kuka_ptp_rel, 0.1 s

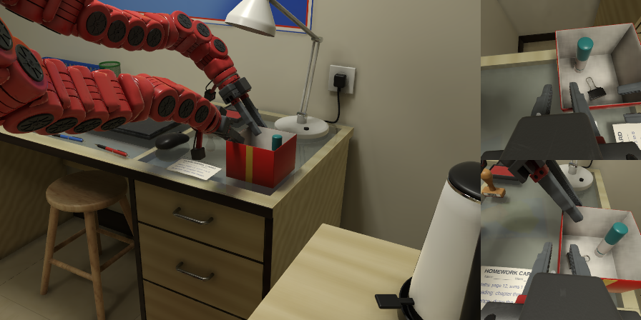R joints 11 9 -29 7 -37 -9 -16, 620 286 91, 57 57 -58, 71 -71 0, 26. L joints 15 19 12 6 53 -27 -89, 703 335 91, 45 -46 -76, -71 -70 0, 26. Torso joints 741. Camera 322 -812 544, 25 88 -41, 96 -27 1

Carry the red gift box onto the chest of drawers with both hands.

; hold
